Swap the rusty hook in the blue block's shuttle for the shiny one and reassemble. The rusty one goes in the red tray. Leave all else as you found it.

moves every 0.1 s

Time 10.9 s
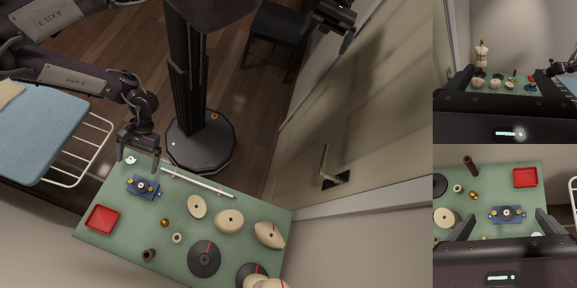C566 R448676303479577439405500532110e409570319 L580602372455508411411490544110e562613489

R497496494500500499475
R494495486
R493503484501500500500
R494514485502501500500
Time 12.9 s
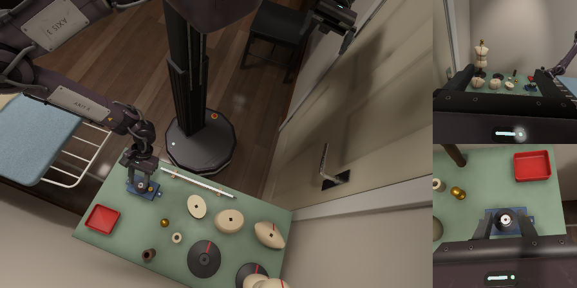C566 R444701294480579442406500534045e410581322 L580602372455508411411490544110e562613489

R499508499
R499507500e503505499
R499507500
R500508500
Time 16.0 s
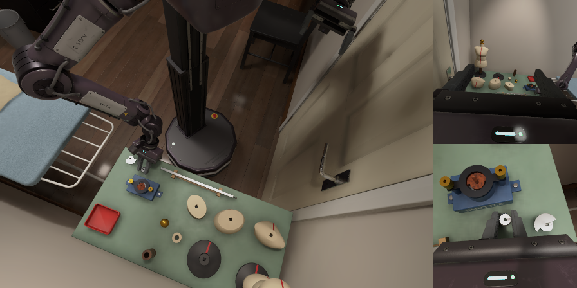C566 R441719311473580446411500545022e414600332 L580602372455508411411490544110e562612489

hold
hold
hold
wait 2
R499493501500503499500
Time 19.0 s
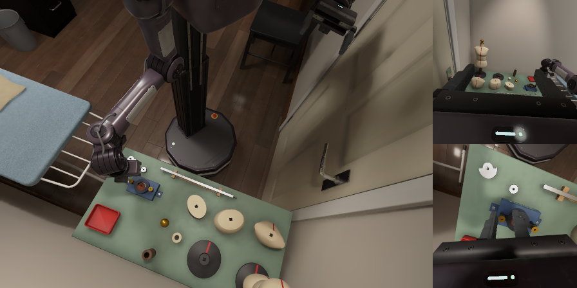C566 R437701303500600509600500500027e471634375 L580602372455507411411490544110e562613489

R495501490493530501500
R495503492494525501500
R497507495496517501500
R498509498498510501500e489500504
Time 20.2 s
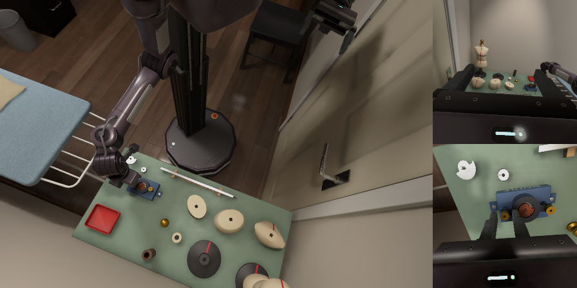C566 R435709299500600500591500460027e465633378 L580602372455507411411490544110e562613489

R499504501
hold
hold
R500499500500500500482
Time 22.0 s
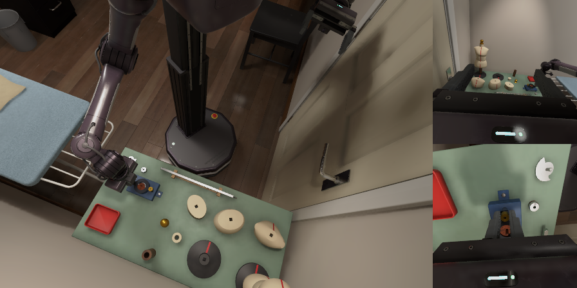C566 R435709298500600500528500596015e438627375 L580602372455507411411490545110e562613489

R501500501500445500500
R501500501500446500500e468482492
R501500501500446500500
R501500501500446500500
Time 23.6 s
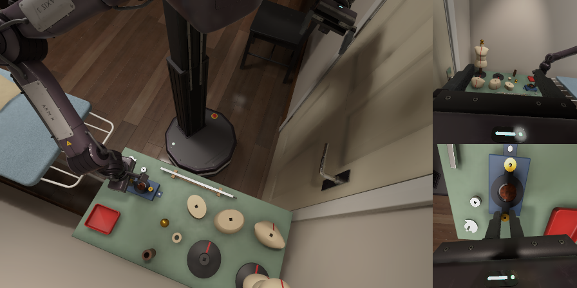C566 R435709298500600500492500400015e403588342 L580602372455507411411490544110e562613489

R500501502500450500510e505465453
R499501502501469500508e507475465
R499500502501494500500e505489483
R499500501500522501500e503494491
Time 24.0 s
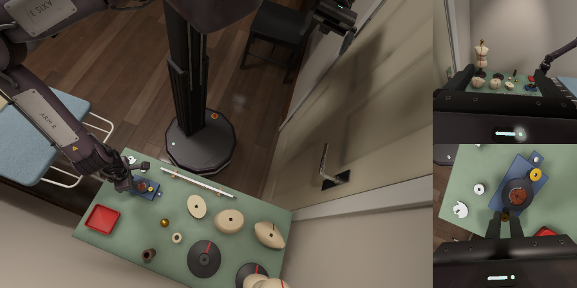C566 R435709298500600500523500403016e405577328 L580602372455508411411490544110e562613489

R499500501500545501500
R501499499499554500500
R501499501499555500500
R501499500500555500500e495518525
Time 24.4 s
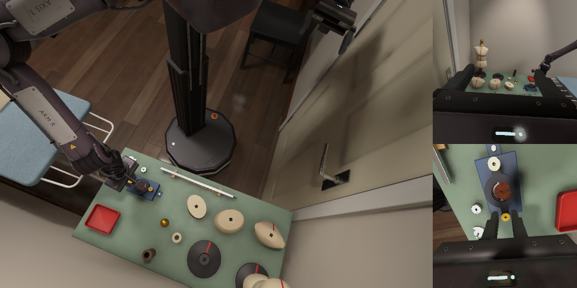C566 R435710299500600500446500416023e404580332 L580602372455508411411490544110e562613489

R501499500500554500500e497525530
R500499500500554501500
R499499501500554501500
R500499500499554500500e504523527
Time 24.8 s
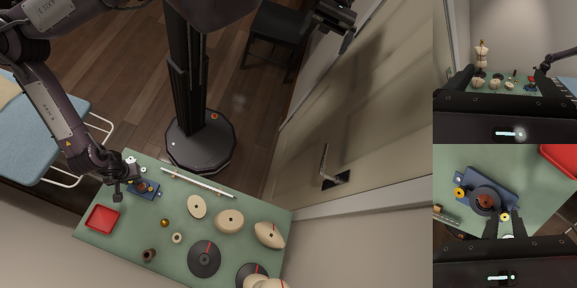C566 R435710298500600500401500483023e403590344 L580602372455508411411490544110e562613489

R501500500499554500500
R500500501500555500500
R500499501500555500500
R500499501500554501500e513524523
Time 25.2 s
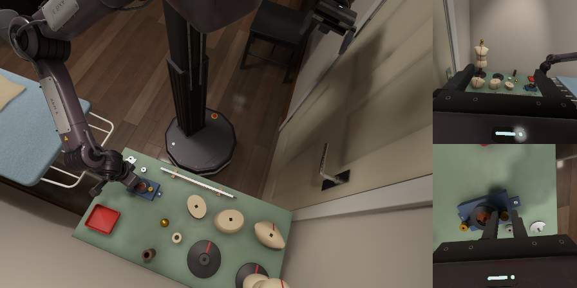C566 R435710298500600500422500563023e406600355 L580602372455508411411490544110e562612489

R500500501500554501500e513521518
R500500501500554500500
R500499500500554500500
R500499501500554500500
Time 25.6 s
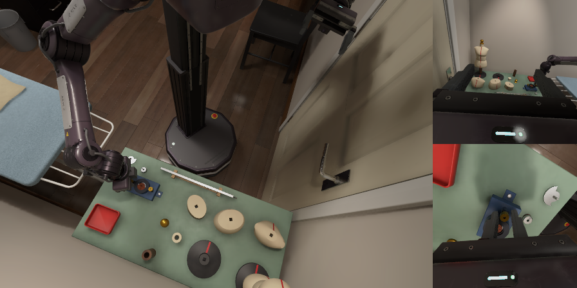C566 R435710298500600500494500600023e412609363 L580602372455508411411490544110e562613489

R500500500500554500500
R500500500500554501500e526523515
R500499501500554501500
R501499501500554500500
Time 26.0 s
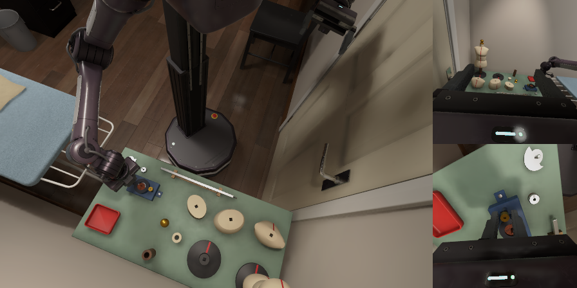C566 R435709299500600500570500572023e423619371 L580602372455508411411490544110e562613489

R500500500500554500500
R500500501500554500500e534519509
R500500501500554500500
R500499500500554501500
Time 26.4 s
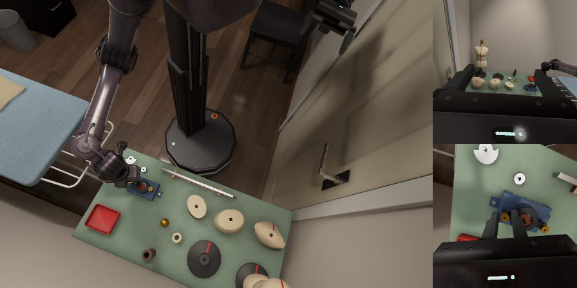C566 R435710299500600500600500496023e437627375 L580602372455508411411490544110e562613489

R500499500500550501486
R500500501500531500500
hold
hold
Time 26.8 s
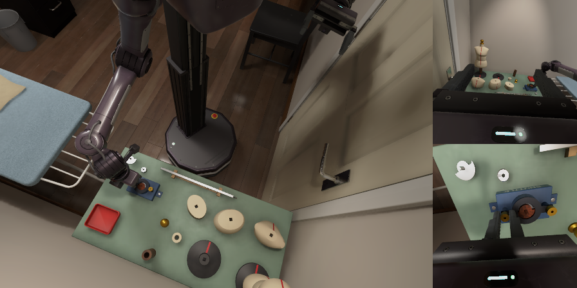C566 R435710299500600501591500459015e447631376 L580602372455507411411490544110e562613489

hold
hold
hold
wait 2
R499500500499477500500
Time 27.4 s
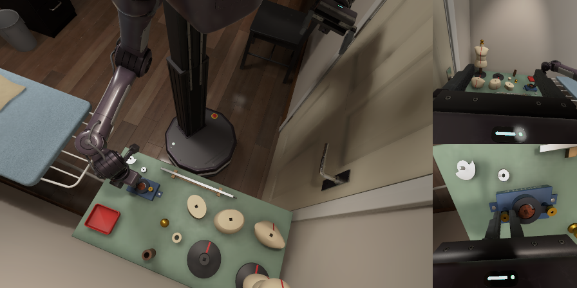C566 R435710299500600501592500460015e447631376 L580602372455507411411490544110e562613489

R499500500499454500500
R499500500500446500500
R500500500500445500500
R500500500500446500500
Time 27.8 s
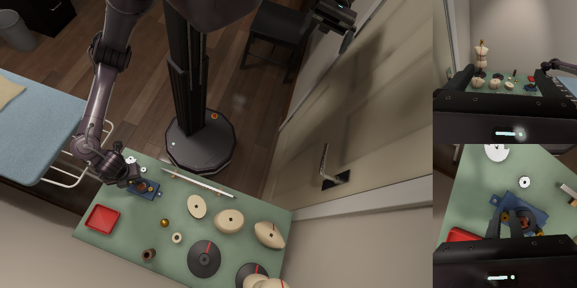C566 R435710299500600500594500534015e431624374 L580602372455507411411490545110e562613489

R500500500500446500500
R500500500500446500500e473481489
R500500500500446500500
R501500501500446500500
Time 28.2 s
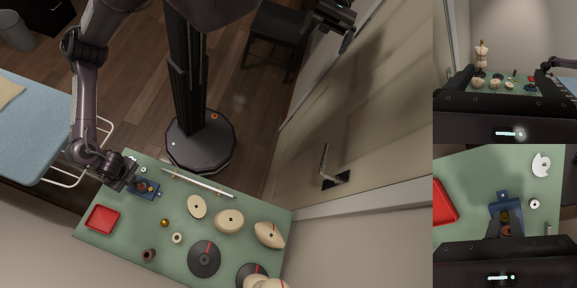C566 R435710298500600500538500593015e418615368 L580602372455507411411490545110e562612489

R501500501500446500500
R501500501500446500500
R501500501500446500500e482479482
R501500501500445500500
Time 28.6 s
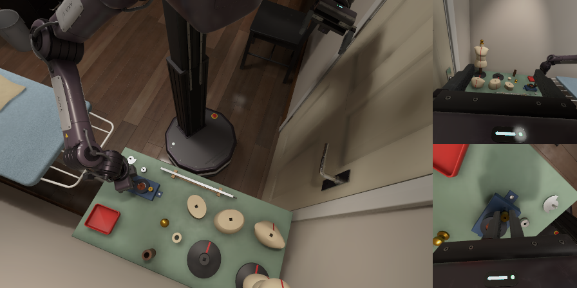C566 R435710298500600500457500590015e409605360 L580602372455507411411490544110e562613489

R501500502500445500500
R501500502500446500500e488478478
R501500502500446500500
R501500502500446500500
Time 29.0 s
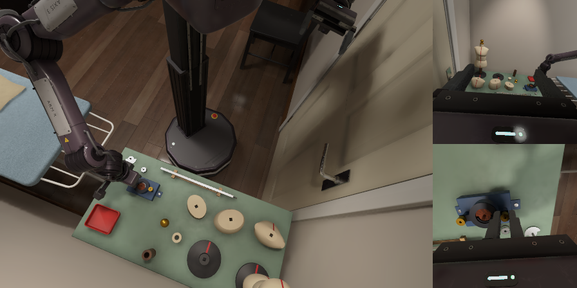C566 R435710298500600500404500528015e404595350 L580602372455508411411490544110e562613489

R500500502501446500500e496479475
R500500502501446500500
R500500502500446500500
R500500502500445500500
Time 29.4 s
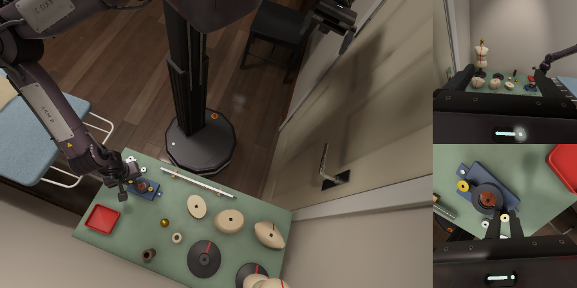C566 R435710298500600500415500448015e403585338 L580602372455508411411490544110e562613489

R500499502500445500500e503483477
R501499501500446500500
R501499501500446500492
R501499502500446500500
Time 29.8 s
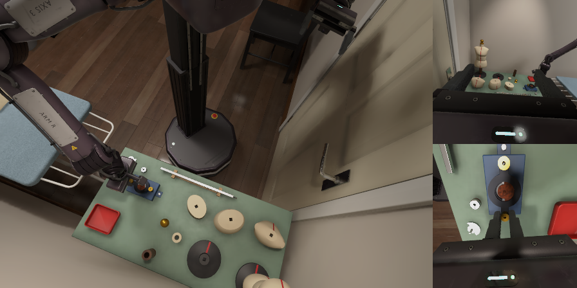C566 R435710298500600500482500402014e405578328 L580602372455508411411490544110e562613489

R501499502500450500510
R501499502500469500509
R501499502500494500500
R501499501500522500500e497507508
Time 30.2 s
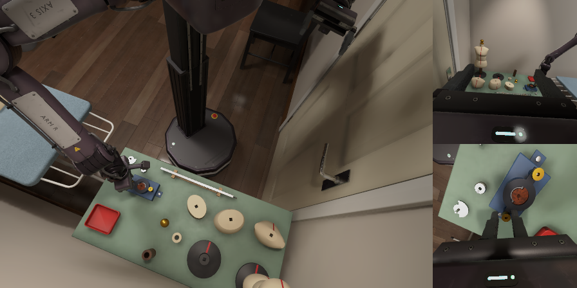C566 R435710299500600500527500404024e407575324 L580602372455508411411490544110e562613489

R501499500500544500500
R500499501500553500500
R500499500500555500500e494514520
R500499500500555500500
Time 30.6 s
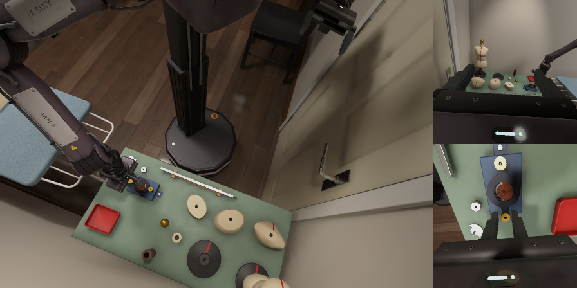C566 R435710298500600500455501411023e404580331 L580602372455508411411490544110e562613489

R500499501500554501500
R500499501500554501500e498521526
R500500500499554500500
R500500501499554500500
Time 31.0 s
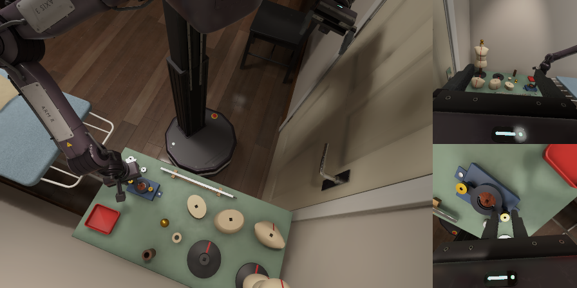C566 R435710298500600500404500474023e403588342 L580602372455508411411490544110e562613489

R500499501500554501500
R500499501500554501500e507525526
R501499500500554500500
R501500501500554500500
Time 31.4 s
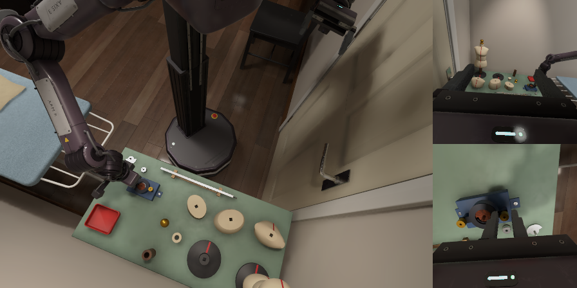C566 R435710298500600500416500554023e405598353 L580602372455508411411490544110e562613489

R500500501500554500500
R500500501500554500500e517524522
R500499501500554501500
R500499501500554501500
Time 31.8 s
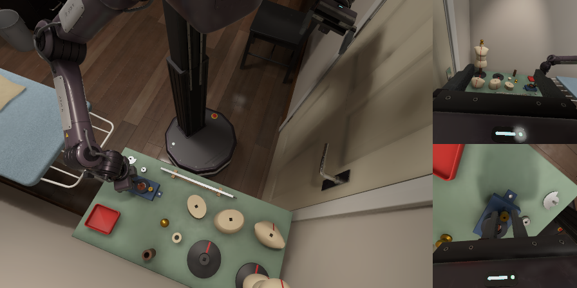C566 R435710299500600500483500599023e412609363 L580602372455508411411490544110e562613489

R500500500500554500500
R500500500500555500500
R500499501500555501500e528522515
R500499501500554501500
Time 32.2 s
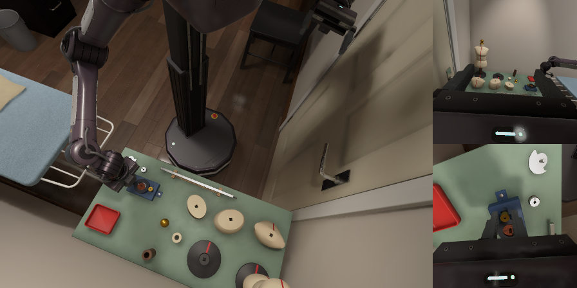C566 R435710298500600500562500578023e422618370 L580602372455508411411490544110e562612489

R500500500500554500500
R500500500500554500500
R500500501500554500500
R500499501500554501500e538517508
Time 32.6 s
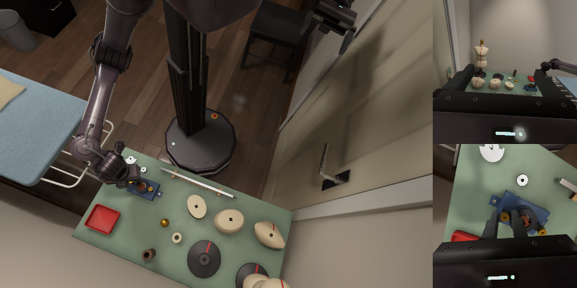C566 R435710298501600500600499506023e436626374 L580602372455508411411490544110e562612489

R500499501500550501485
R500500501500530500500
R499500500499510500500
hold
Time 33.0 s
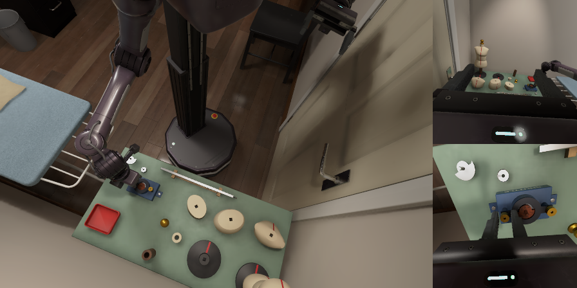C566 R435710299500600500591500459015e446630376 L580602372455507411411490544110e562613489

hold
R499499500500499500500
R499499500500499500494
hold
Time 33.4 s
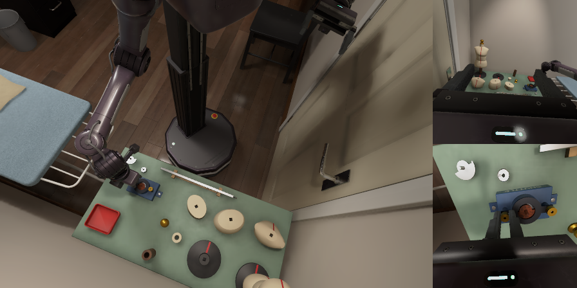C566 R435710299500600500592500460014e446630376 L580602372455507411411490544110e562613489

hold
R499499500500477500500
R499499500500454500500
R499499500500446500500
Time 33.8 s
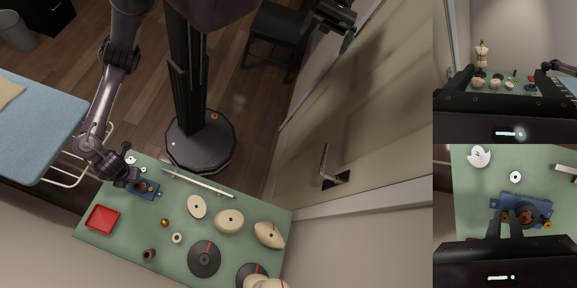C566 R435710299500600500600500503014e439628375 L580602372455507411411490544110e562613489

R500499500500445500500
R500499500500445500500
R500499500500445500500
R500499500500445500500
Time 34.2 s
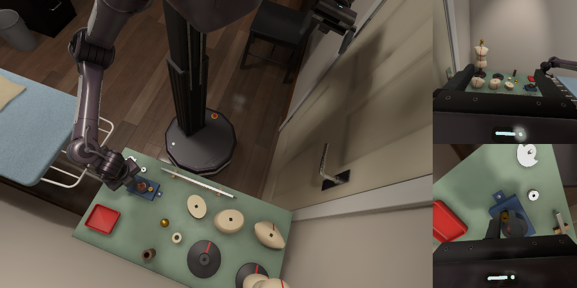C566 R435710299500600500564500577014e424619371 L580602372455507411411490545110e562613489

R501499501500445500500
R501499501500446500500e476480486
R501499501500446500500
R501500501500446500500
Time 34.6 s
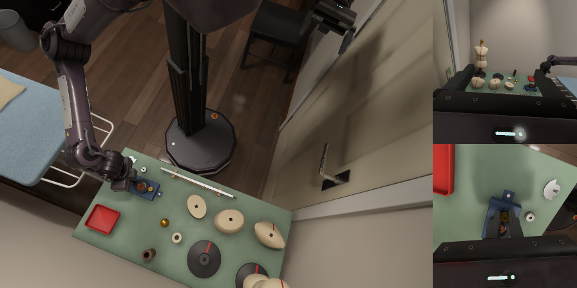C566 R435710298500600500486500599014e412610364 L580602372455508411411490544110e562613489

R501500501500446500500
R501500501500446500500e485478481
R501500502501446500500
R501500502501446500500
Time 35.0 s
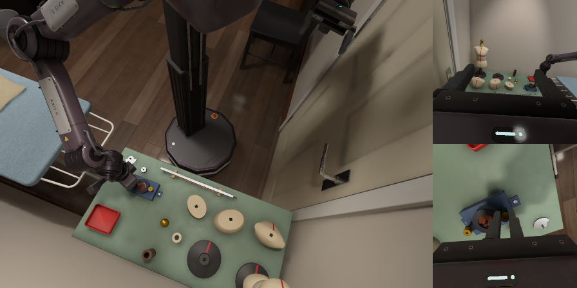C566 R435710298500600500417500556014e406599354 L580602372455507411411490544110e562613489

R501500502500446500500
R501500502500446500500e493478477
R501500502501445500500
R500500502501445500500
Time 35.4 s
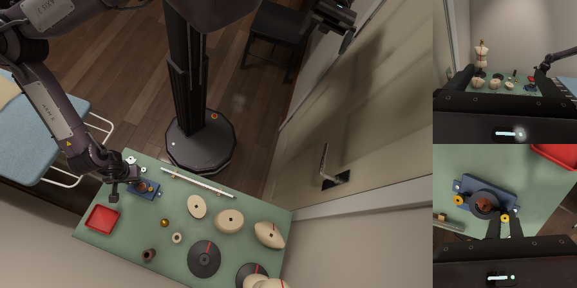C566 R435710298500600500403500476014e403589343 L580602372455507411411490544110e562613489

R500500502500446500500e500481476
R500500502500446500500
R500500502501446500500
R500500502501446500500e505485479
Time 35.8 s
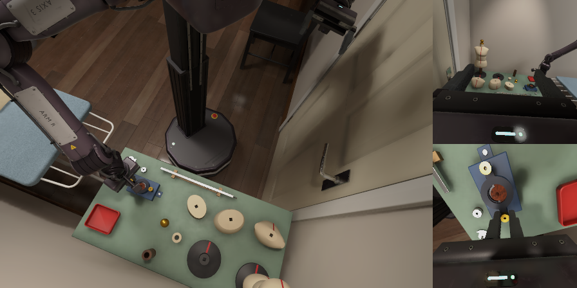C566 R435710298500600500452500412014e404580332 L580602372455507411411490544110e562613489

R500500502500446500500
R500500502500446500500
R499500502500450500510
R499500502500469500509
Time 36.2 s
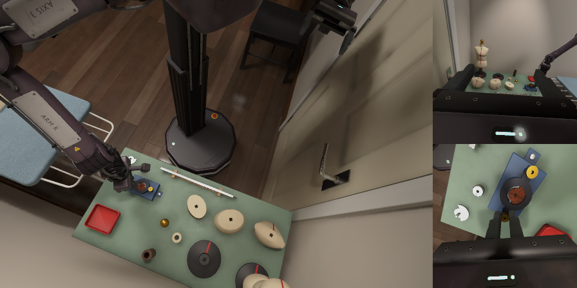C566 R435710298500600500526500403014e407575324 L580602372455508411411490544110e562613489

R499500502500494500500
R500500502500522500500e497506508
R500500501500544500500
R500499499500553500500e494512516
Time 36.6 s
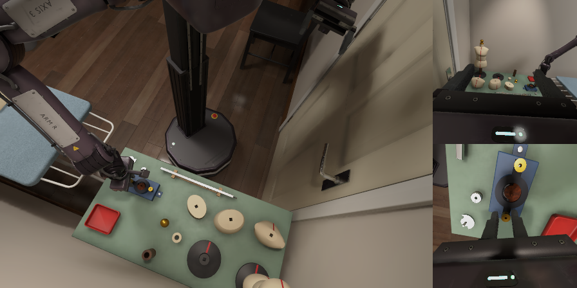C566 R435710299500600500485500401023e406576326 L580602372455508411411490544110e562612489

R500499500500555500500
R500499501500555501500
R501499500500555501500e496518524
R501499500499554500500
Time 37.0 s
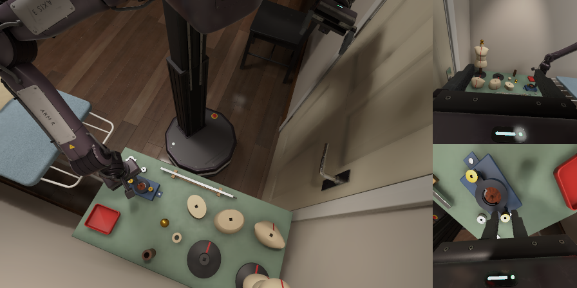C566 R435710298500600500416500445023e403583335 L580602372455508411411490544110e562613489

R500499501499554500500
R499499502500554500500e501523527
R500499501500554500500
R500500501500554501500
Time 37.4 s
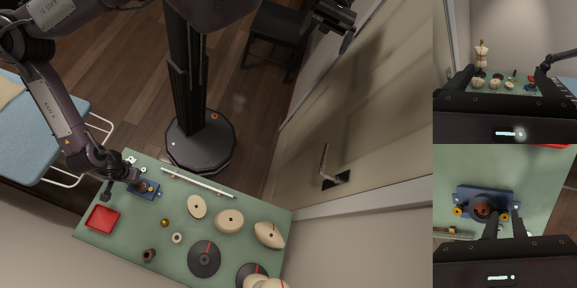C566 R435710299500600500403500525023e403592347 L580602372455508411411490544110e562613489

R500500500500554501500
R500499501500554500500e511524525
R500499501500554500500
R500500501500554500500
